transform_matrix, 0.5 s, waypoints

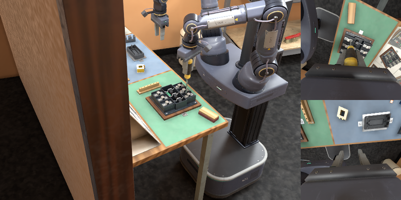R 339 -290 1028, 0 0 -100, 0 -100 0, 45. L 415 95 1064, 0 0 -100, 96 28 0, 29. Base. Camera 1146 1092 1915, -36 -67 -64, -88 48 0
right matrix: 1.000 0.004 -0.001 0.339 0.004 -1.000 0.002 -0.290 -0.001 -0.002 -1.000 1.028; gripper: 0.045
left matrix: -0.283 0.959 0.000 0.415 0.959 0.283 -0.003 0.095 -0.003 0.000 -1.000 1.064; gripper: 0.029
base: 0.000 0.000 0.000

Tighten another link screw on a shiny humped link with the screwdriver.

right matrix: 1.000 0.004 -0.001 0.340 0.004 -1.000 0.003 -0.290 -0.001 -0.003 -1.000 1.028
left matrix: -0.173 0.985 -0.002 0.416 0.985 0.173 -0.002 0.095 -0.002 -0.002 -1.000 1.058; gripper: 0.000
